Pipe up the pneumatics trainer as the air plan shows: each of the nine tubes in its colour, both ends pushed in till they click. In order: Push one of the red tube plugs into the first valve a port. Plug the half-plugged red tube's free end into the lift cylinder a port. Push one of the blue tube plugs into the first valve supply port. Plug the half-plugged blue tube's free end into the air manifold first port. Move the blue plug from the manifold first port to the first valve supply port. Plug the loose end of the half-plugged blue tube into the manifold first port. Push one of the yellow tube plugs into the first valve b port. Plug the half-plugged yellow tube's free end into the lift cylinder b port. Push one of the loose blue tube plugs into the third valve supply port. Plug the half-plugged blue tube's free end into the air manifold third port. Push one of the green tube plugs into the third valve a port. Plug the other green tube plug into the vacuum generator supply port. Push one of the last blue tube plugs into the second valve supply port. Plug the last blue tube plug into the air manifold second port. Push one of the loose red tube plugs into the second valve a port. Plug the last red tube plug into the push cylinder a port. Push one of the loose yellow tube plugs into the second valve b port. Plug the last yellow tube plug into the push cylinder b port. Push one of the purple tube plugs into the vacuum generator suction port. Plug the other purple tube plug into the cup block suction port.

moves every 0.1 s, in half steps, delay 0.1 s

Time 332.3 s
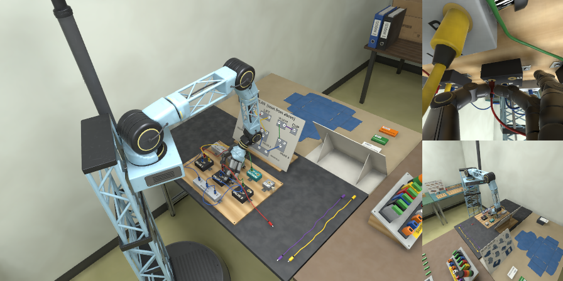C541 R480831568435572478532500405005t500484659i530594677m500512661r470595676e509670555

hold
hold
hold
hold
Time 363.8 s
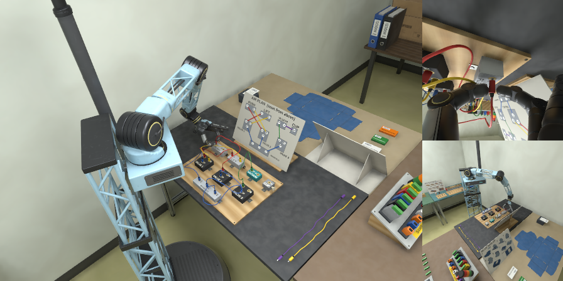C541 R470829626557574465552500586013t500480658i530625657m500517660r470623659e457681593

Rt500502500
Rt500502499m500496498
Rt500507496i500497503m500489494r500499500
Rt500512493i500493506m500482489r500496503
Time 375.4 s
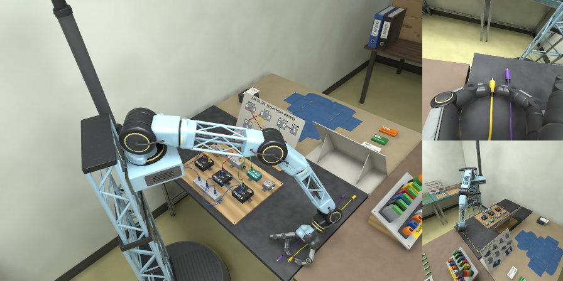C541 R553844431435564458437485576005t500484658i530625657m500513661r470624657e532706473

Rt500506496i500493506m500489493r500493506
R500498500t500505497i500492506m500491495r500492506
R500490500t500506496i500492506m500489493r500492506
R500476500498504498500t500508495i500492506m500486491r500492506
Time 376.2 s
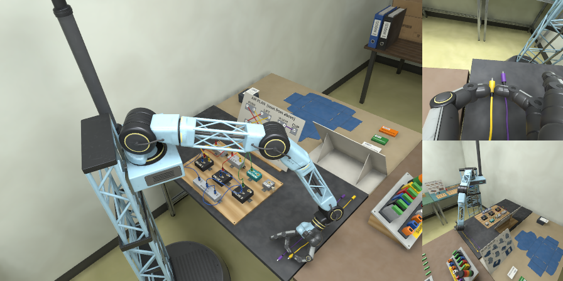C541 R552835432435567463444492583005t500484658i530606671m500512660r470607670e536689474

R477402542486552477500t500508495m500486491r500492505
R475398546486554479500t500510494i500496502m500483489r500494503
R470404549485558481500t500511493i500497501m500481488
R469414553483562482500t500512492m500480487
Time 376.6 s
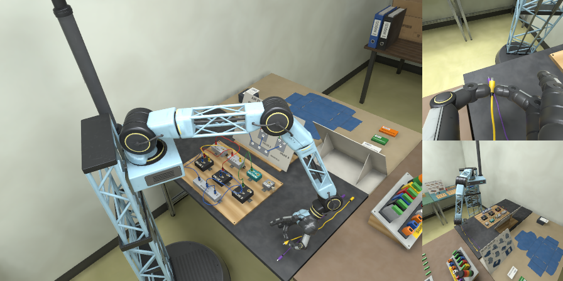C541 R548818439437574477472506596005t500484658i530600674m500512660r470599675e536668475

R469428557483564484500t500513492i500497501m500479487r500497501
R466442559484564489500i500497501
R464456558483564491500e484432511
R466464559481566492500e484442517
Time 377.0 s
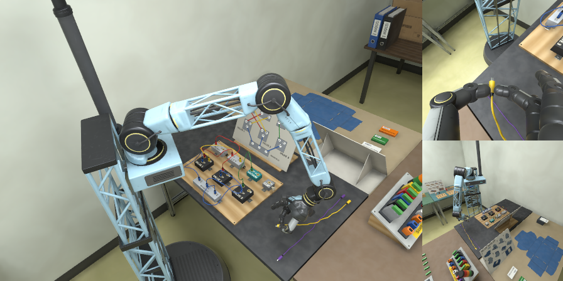C541 R541802451440580495517519597005t500484658i530596676m500512661r470596676e533646477

R466470561481566494500e484448519
R463474562480564496500
R464480560480562498500
R465482563480562500500
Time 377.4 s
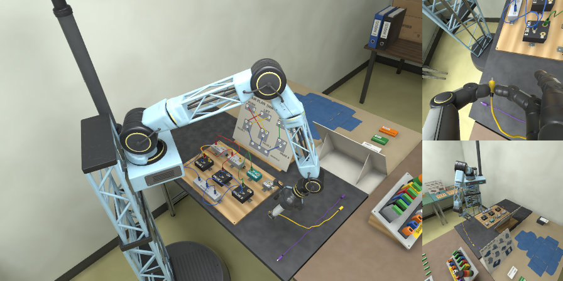C541 R533796465447584511564531571005t500484658i530595676m500512661r470595676e528632483

R465486565478564500500
R463488564478564500500
R461490566478562500500e481468543
R462492568477560502500
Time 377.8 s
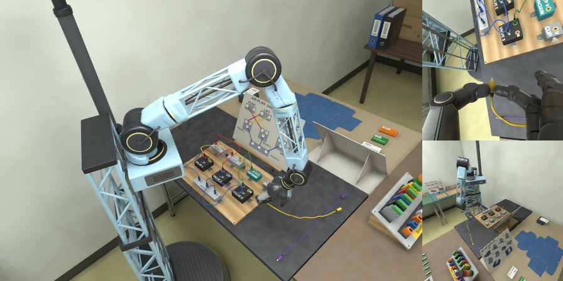C541 R527793477454586519586538535005t500484658i530595676m500512661r470595676e526626488

R464494570475560503500
R461498574475560505500
R459498576475560505500
R458500577475560505500
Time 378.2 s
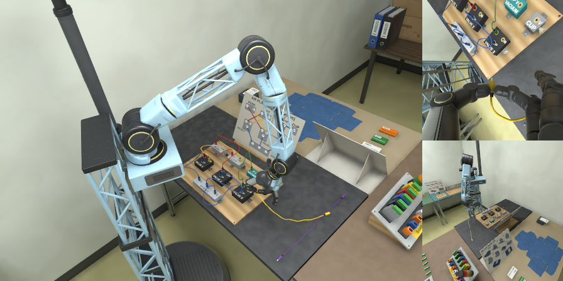C541 R518792493462590522589542482005t500484658i530595676m500512661r470595676e520620503

R458500579474560509500e471490578
R455502583475560512500e469496586
R457502585477560514500e466502589
R457504587479558516500e465508587
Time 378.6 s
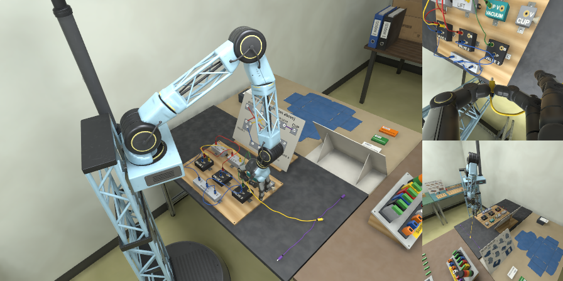C541 R511793508465591522572541444005t500484658i530595676m500512661r470595676e515618516

R457508587477558522500e465516587
R458510590477556524500
R458512590479554526500
R459514588480554531500
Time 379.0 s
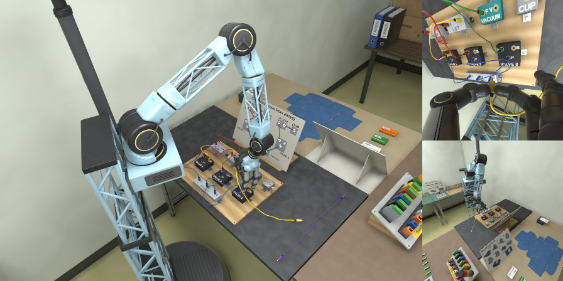C541 R501794526461590522535536414005t500484658i530595676m500512661r470595676e508621534

R462520582479552533500
R464528581477548534500e484560562
R464548579477544536500e487582567
R467568573475542536500e497602556
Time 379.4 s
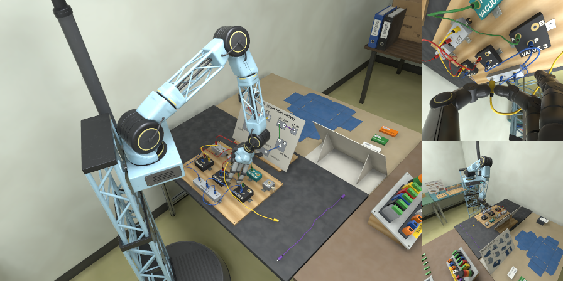C541 R493798544450583524494524403005t500484658i530595676m500512661r470595676e503630548

R475586556478534530500e506614542
R485592536484522521500e514610523
R490584518489512512500e514594511
R495568507495508507500e512568502
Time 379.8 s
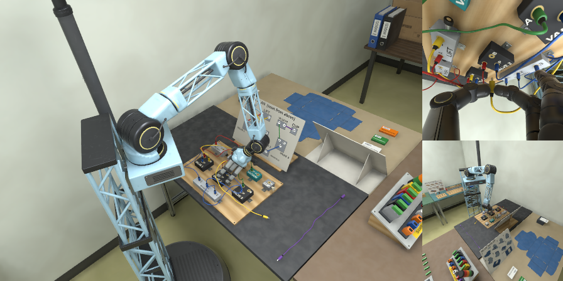C541 R487814557438575524467504406005t500484658i530595676m500512661r470595676e503652558

R500546502
R500528500500504500500t500513492i500499500m500480487r500499500
R500514500t500512494m500482489
Rt500508496i500498501m500487493r500497501
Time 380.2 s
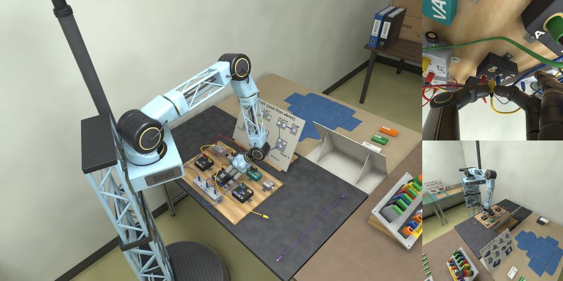C541 R486825558436573525463500407005t500484658i530594676m500512661r470594676e505664558

Rt500507496m500489494r500499501
Ri500500501
Ri500501500r500501500
hold
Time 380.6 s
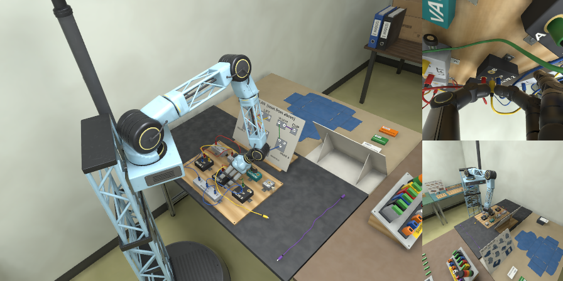C541 R486825558437573525463500407005t500484658i530593677m500512661r470594677e505664558

hold
hold
hold
hold
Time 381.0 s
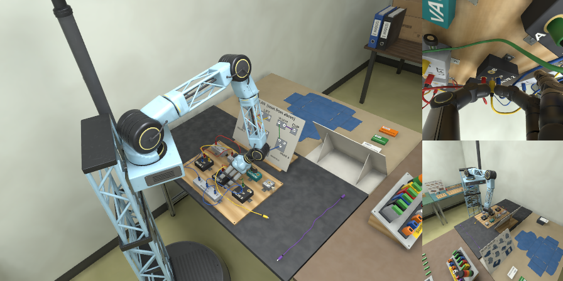C541 R486825558437573525463500407005t500484658i530594677m500512661r470594677e505664558

hold
hold
hold
R500502500
R502504502
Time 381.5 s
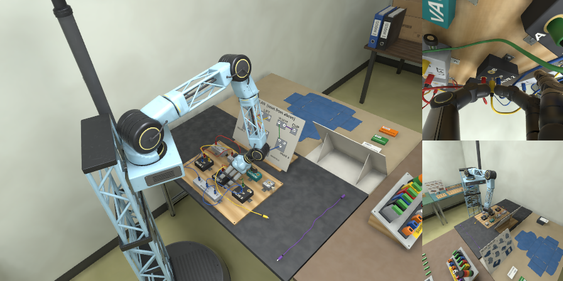C541 R486825558437573525463500407005t500484658i530594677m500512661r470594677e505664558

R502508502
R500510502
R500512502
R500512502
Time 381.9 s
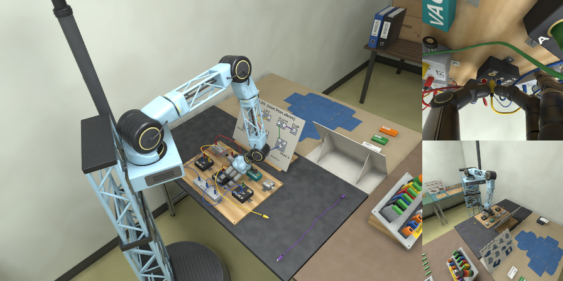C541 R487827558437573525463500407005t500484658i530594677m500512661r470594677e505665558

R500510500
R500510500
R500508500
R500506500t500508496m500487493
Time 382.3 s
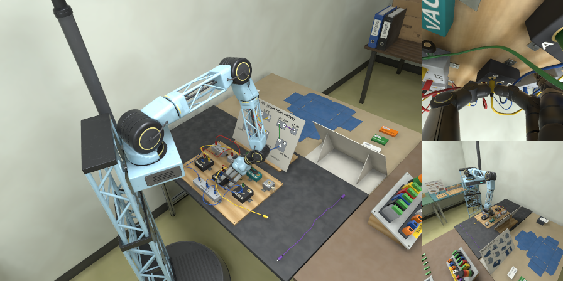C541 R487829559437573525463500407005t500484658i530594677m500512661r470594677e506667558

R500506500t500509495m500485492
R500506500t500510494m500483490
R500506500t500512493m500482489
R500508500t500513492m500480487
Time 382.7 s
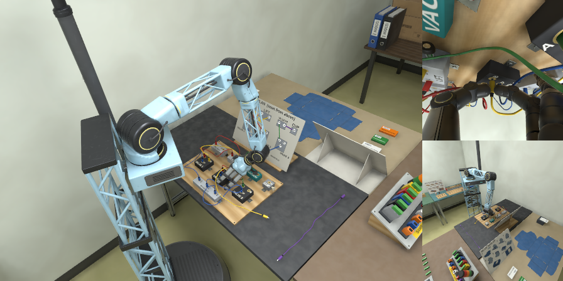C541 R487830559437573525463500407005t500484658i530594677m500512661r470594677e506668558

R500510500t500514492m500478486
R500512500
hold
R498508500
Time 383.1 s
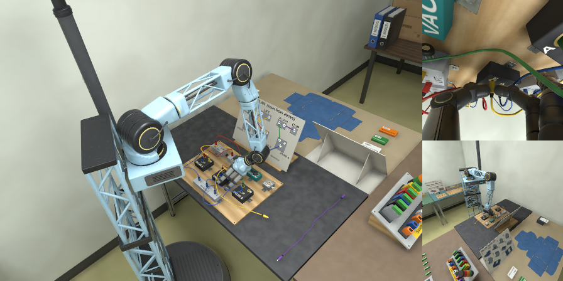C541 R487831559437573525463500407005t500484658i530594677m500512661r470594677e506669558

hold
hold
hold
hold
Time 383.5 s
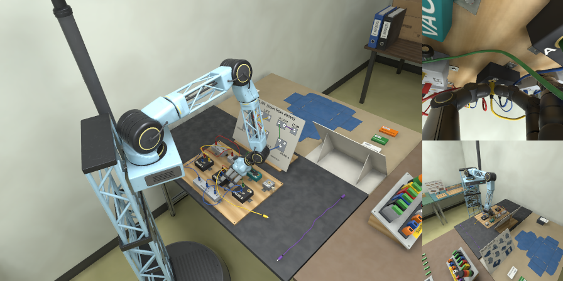C541 R487831559437573525463500407004t500484659i530594677m500512661r470594677e506669558

hold
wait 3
Ri500501499
R498500500t500511493i500507496m500483489r500507496
R498498500t500503496i500517491m500494495r500517491
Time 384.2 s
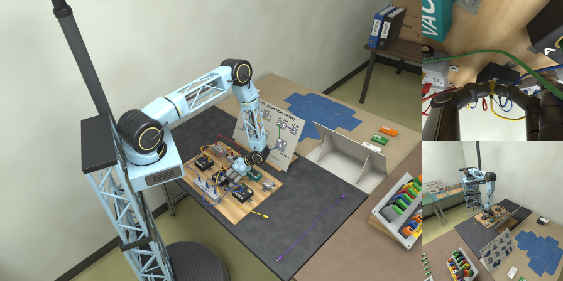C541 R487831559437573525463500407004t500484659i530594676m500512661r470594677e506669558

R498496500t500498499i500527483m500503499r500522486
R498496500t500497499i500520487m500505499r500520487
R496496501t500496500i500514489m500506500r500515489
R494498501498498498500t500498500m500504500r500509493
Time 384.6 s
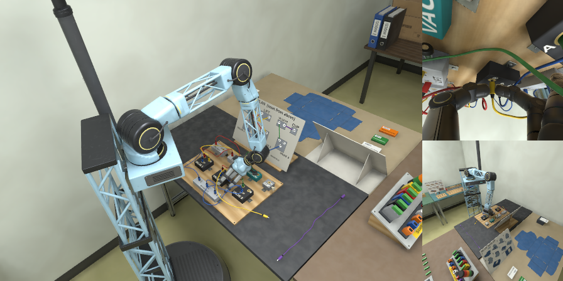C541 R486830559437573525463500407011t500482658i530621660m500516660r470621661e506668558

R492500500m500501500r500505496
R492500500r500503497
R494500501
Rr500503497
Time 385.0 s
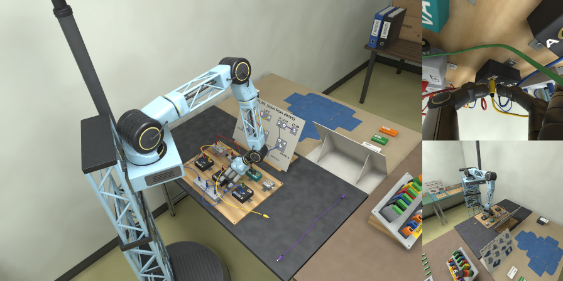C541 R485830559437574524464500407013t500481657i530625657m500517660r470623658e505668559

Rr500505495
Rm500499501
Rt500500501r500505494
Rr500505494
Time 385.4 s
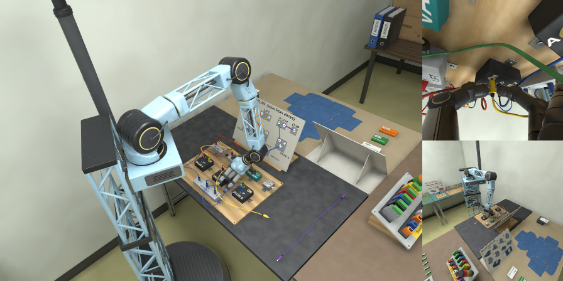C541 R485830559437574524464500407013t500481657i530625657m500517660r470624658e505668559

Rt500501501m500498500r500502497
Rt500505500m500495500r500501498
Rm500494500r500502498
Rt500500499m500498499r500503497
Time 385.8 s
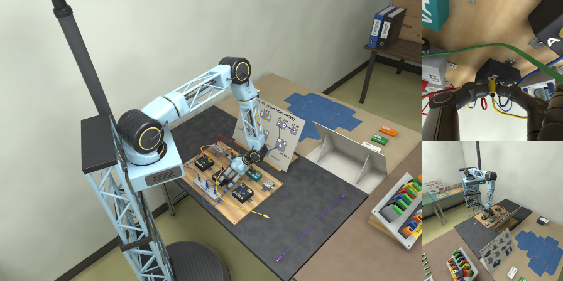C541 R485830559437574524464500407009t500483659i530625657m500515661r470621660e505668559

Rt500505497i500497503m500491495r500502498
Rt500510494i500493506m500483490r500499501
Rt500514492i500493506m500478486r500495504
Ri500492506m500479487r500493505
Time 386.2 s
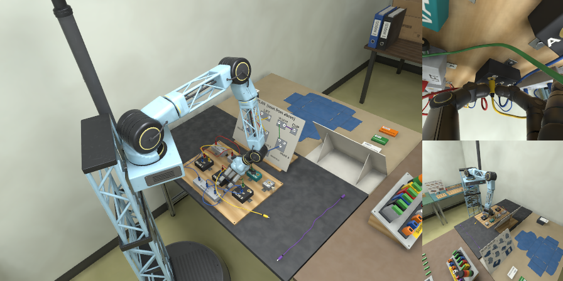C541 R485830559437574524464500407006t500483658i530620661m500513660r470619662e505668559

R498502498i500492506r500492506
R498504498i500492506r500492505
R498506498i500492505r500492505
R498508498i500492505
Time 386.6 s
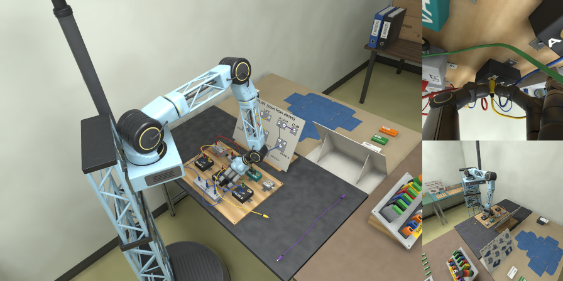C541 R485830559437574524464500407006t500483658i530611668m500513660r470609669e505668559

R498510498i500492505r500493504e495510507
R498514498i500492504r500493504e495512507
R498516498
R498516498i500496502r500495502
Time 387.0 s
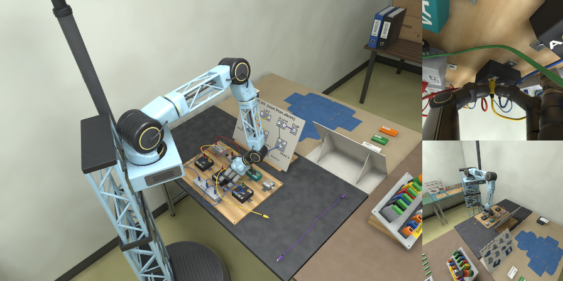C541 R485831559437574524464500407006t500483658i530601674m500513659r470602673e504669560

R498514498i500495502
Rr500496501
Rr500496502
hold
hold
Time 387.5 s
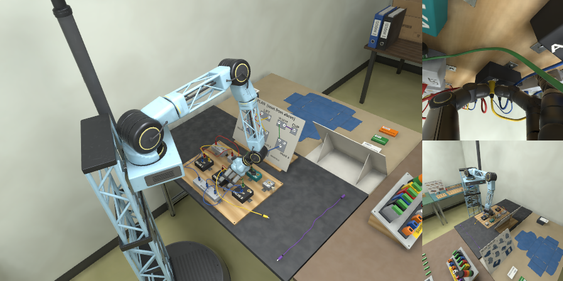C541 R485832559437574524464500407006t500483657i530595676m500512659r470597675e504670560

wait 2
Rm500481489
R498508498t500509496i500509496m500487493r500508496
R498506498t500501499i500517491m500499498r500518490
Rt500496500i500522487m500506500r500521488
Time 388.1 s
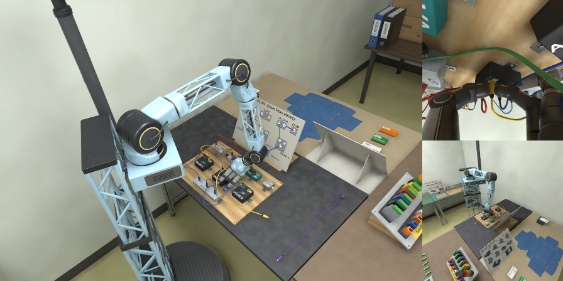C541 R485832559437574524464500407006t500483657i530597675m500512659r470597675e504670560

R498504498t500496500i500516489m500507501r500518488
R498500498t500496501i500513490m500507502r500512490
R500492498500500498500t500497501i500508493
R502480498499500496500m500503501r500507494
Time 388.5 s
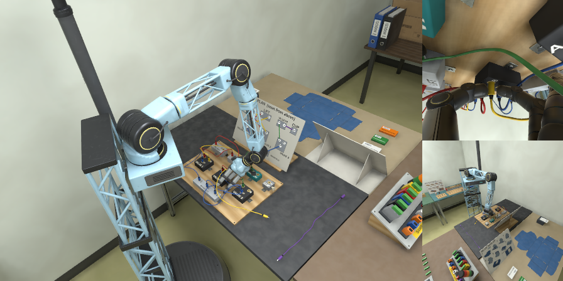C541 R485832559437574524464500407016t500479657i530619662m500519660r470620661e504670560

R507460497500500492500r500506495
R511442496498502487500t500501500i500504496m500499500e479428512
R518430493495502475500t500501500r500501499e446404538
R520424494491502462500m500498500r500499500e426386545
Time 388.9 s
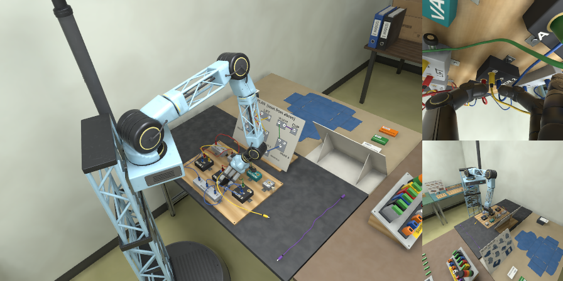C541 R487823558444579524463502407019t500478658i530621660m500521660r470626656e499655563

R520432494491502451500i500506494e426382533
R520448492490504447500i500507494r500502497e440392513
R516464489489504451500i500507493e439420519
R512474490488502459500r500505495e426450536
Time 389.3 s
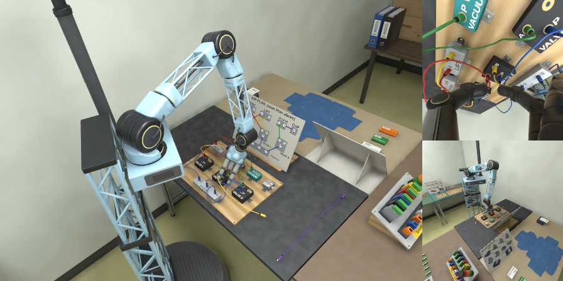C541 R492811556474594520462509408017t500479658i530625657m500519660r470621660e487634567

R507480493489502463500i500501499r500506494e412476554
R509482496492502466500i500498502r500506493e400492564
R510480492492502470500r500507492e401498560
R507472477489508486500i500498502r500507491
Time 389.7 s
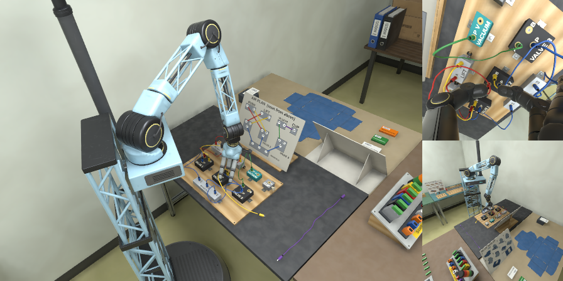C541 R494807555496599515463513408017t500479658i530626655m500519660r470621660e473630575

R502462460483514503500i500499501r500506493
R504462446481516513500r500506492
R505476442481514513500r500505495
R503496442484512511500i500501499r500503497
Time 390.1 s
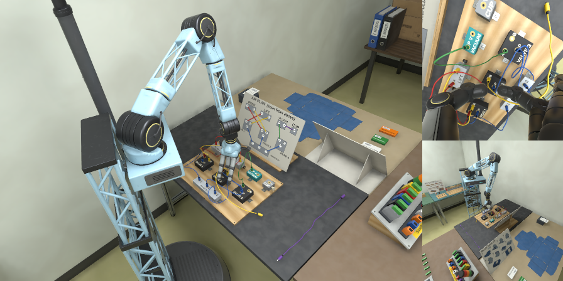C541 R495800547499600505457504410017t500479658i530624658m500519660r470623659e473621571

R503508444482510511500r500502498e561500451
R508510440480506508500e524516490
R509510441478504506500r500502498e486530530
R507510442476504506500e458546561
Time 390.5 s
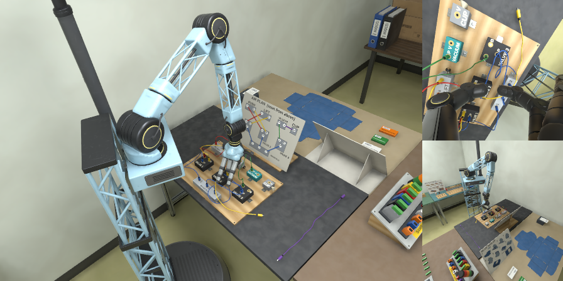C541 R496800535492599493450490414017t500479658i530625657m500519660r470622659e484620561

R513508435469500502500e438558578
R523506423462496497500e424572587
R532508417457492490500e415590591
R547514415456490477500e404608595
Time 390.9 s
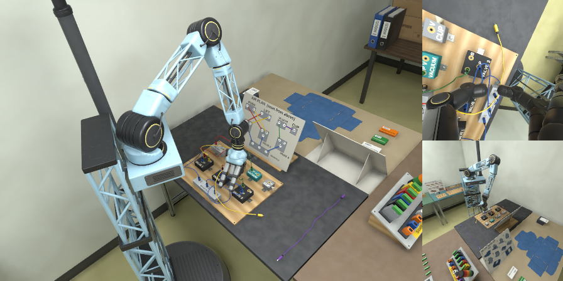C541 R499802521491596474450473418017t500479658i530625657m500519660r470621660e475630574

R560520422458488463500e408620584
R561526437469490459500e438604557
R554530451481492460500e469584533
R548538461492494460500
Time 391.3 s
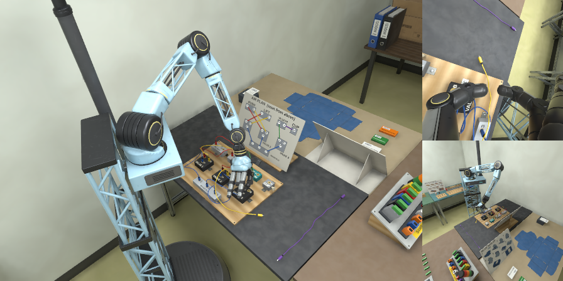C541 R510805505512585449448462424017t500479658i530625657m500519660r470621660e461650588

R545550468497496461500e536562493
R543572470501498462500e572566473
R543592470505498464500e583590463
R533602476506498471500e567602470
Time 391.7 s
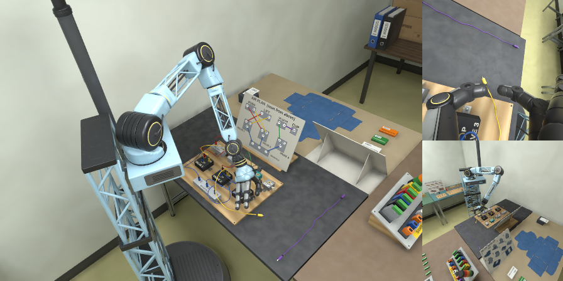C541 R521815497535577447441474423017t500479658i530625657m500519660r470621660e468664587

R521598486504498480500e541602475
R510580492502500488500e519582485
R505562493503500494500e513564486
R503540496
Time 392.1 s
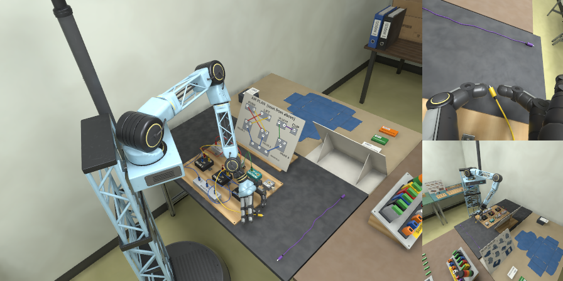C541 R526835494546573449438485423017t500479658i530625657m500519660r470621660e476684583

R500526498
hold
hold
hold
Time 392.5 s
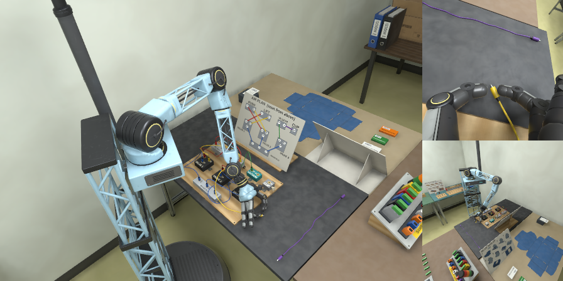C541 R527841493547573450438486423017t500479658i530625657m500519660r470621660e477690582

R500500500500498500500
R498498500498494500500
R494494499498490500500
R486494499498480502500
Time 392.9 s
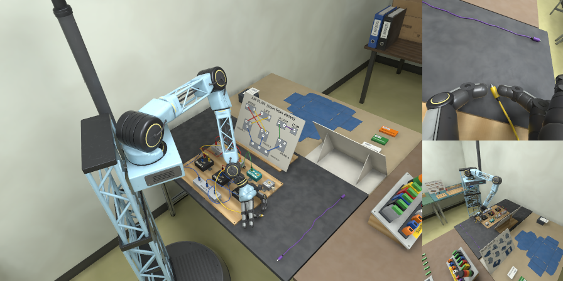C541 R527840493548572450440486422017t500479658i530625657m500519660r470621660e477690582

R478498498498468502500
R472502499500462500500e507518493
R472502499502462498500e505526493
R478504500504472499500e501528494
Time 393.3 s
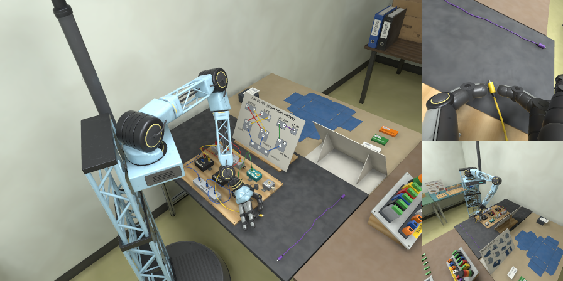C541 R523840493556572459456484412017t500479658i530625657m500519660r470621660e479691581

R486506499504482499500e505518495
R494504499e505508497
Re502504498
hold
